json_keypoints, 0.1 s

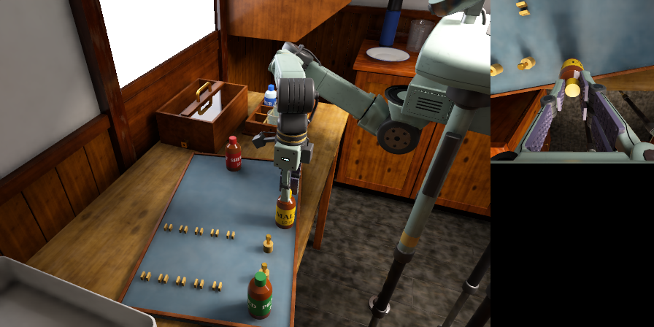R 386 376 120, 0 0 -100, 22 -98 0, 21. Base. Camera 120 952 665, 45 -67 -59, -83 -55 -1
{"arm": {"points": [386.9, 376.2, 240.4, 381.9, 395.9, 120.5, 390.9, 356.4, 120.4]}, "base": [0.0, 0.0, 0.000]}

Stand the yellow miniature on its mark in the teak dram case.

{"arm": {"points": [387.4, 375.3, 243.5, 383.1, 392.1, 123.5, 390.7, 358.6, 123.4]}, "base": [0.1, -0.1, 0.000]}
